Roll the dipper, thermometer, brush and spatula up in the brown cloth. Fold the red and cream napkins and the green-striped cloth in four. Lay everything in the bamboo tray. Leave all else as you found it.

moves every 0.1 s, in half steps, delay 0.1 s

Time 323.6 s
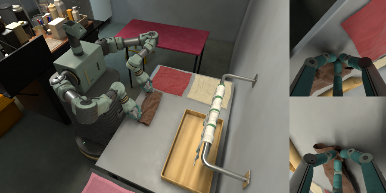C546 R490734434546587479471537588017t500484646i515509646m486508646e438655386 L511735495546586479556490582014t500516647i513492646m488493646e517675568

R490494502t500496500i503502501m496502501 L490492507
R489494503 L490494507
R489494503 L492494506
R489494503t500501500m501500500 L492494506m500500501
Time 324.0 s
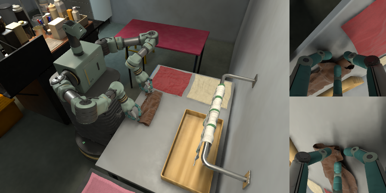C546 R488733434546587479471537588031t500476646i520512647m479512647e438655386 L510734496546586479556490582030t500523647i520488647m480488646e517674568

R487494502 L492492506
R489494500 L492492506
L493494504
L494496503
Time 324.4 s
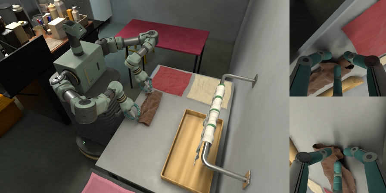C546 R487733434546586479471537588030t500477646i520512647m480512647e437654386 L509733497546586479556490582031t500523647i520488647m480488647e517673569

hold
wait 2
R493496504500500503500 L494496503500500503500
R489492506502500504500 L490494504502500507500
R485488507503500508500 L486490506506500511500
